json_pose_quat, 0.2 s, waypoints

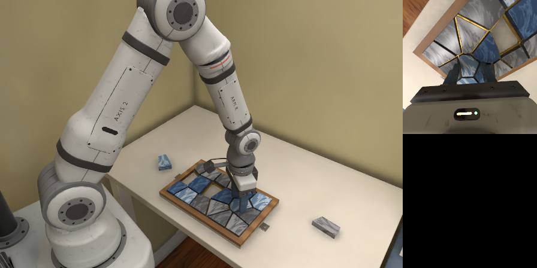R 460 -81 39, 0 0 -100, 41 91 0, 51. Camera -22 -525 729, 51 64 -57, 77 -64 -3
{"arm": {"position": [0.460, -0.081, 0.039], "rotation": [0.000, -0.209, -0.978, -0.001], "gripper": 0.051}}

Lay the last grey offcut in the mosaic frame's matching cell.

{"arm": {"position": [0.460, -0.081, 0.042]}}
